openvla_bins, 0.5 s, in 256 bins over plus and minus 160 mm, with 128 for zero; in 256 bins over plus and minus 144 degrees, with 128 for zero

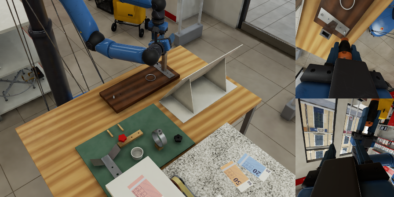R 93 -301 1360, 36 -54 76, -89 4 45, 56. L 55 -313 1518, 1 70 72, -89 -32 32, 33. Base. Camera 1073, -1 -69 -72

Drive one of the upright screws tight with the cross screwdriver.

128 128 128 128 128 128 151 129 128 128 128 166 168 0 128 128 128
